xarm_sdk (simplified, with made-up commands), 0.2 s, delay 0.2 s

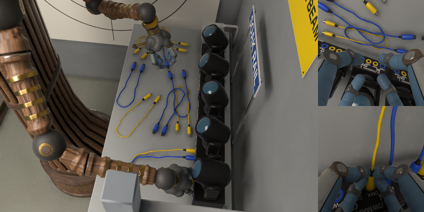R 705 -438 77, 30 34 -89, 61 64 46, 10, tips 0 -14 176, 13 5 176, 5 16 174, -12 -9 173. L 561 97 256, 34 -10 -93, -83 44 -35, 43, tips 0 32 179, 31 0 178, 0 -31 178, -31 0 179. Base. Camera 633 -954 1391, -5 57 -82, 99 12 2
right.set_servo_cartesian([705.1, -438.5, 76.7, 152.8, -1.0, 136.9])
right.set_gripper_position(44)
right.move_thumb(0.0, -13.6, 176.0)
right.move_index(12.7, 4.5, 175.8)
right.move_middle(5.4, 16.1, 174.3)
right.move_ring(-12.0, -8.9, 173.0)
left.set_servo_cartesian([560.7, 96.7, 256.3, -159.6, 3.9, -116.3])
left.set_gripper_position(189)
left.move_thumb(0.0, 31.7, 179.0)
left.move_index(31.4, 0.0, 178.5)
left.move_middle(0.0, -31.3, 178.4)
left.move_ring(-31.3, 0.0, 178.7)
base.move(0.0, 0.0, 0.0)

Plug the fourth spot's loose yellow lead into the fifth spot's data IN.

right.set_servo_cartesian([713.3, -441.3, 78.5, 151.9, 0.1, 136.1])
right.set_gripper_position(0)
right.move_thumb(0.0, 11.2, 158.1)
right.move_index(-23.1, 0.2, 146.8)
right.move_middle(1.6, -15.2, 150.2)
right.move_ring(17.0, -4.1, 150.0)
left.set_servo_cartesian([561.7, 104.0, 252.2, -160.3, 3.7, -117.3])
left.set_gripper_position(188)
left.move_thumb(0.0, 31.8, 179.0)
left.move_index(31.7, 0.0, 178.6)
left.move_middle(0.0, -31.7, 178.6)
left.move_ring(-32.0, 0.0, 178.5)
base.move(0.1, 0.0, 0.1)
